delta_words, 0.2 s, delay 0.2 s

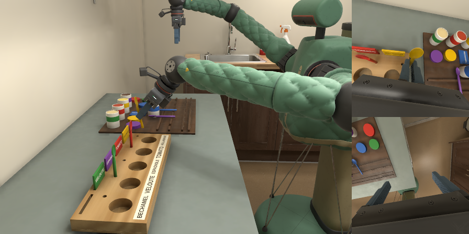R 6 135 1602, 0 100 0, 7 0 100, 110. L -124 325 941, -63 76 15, 22 -1 98, 7. Base. Camera 429, 0 34 94, 100 1 0

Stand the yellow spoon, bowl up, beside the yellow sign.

R right 0 L left 8 down 15 near 18 tipaway 2 cw 1 tipleft 11 close 7 B500500500
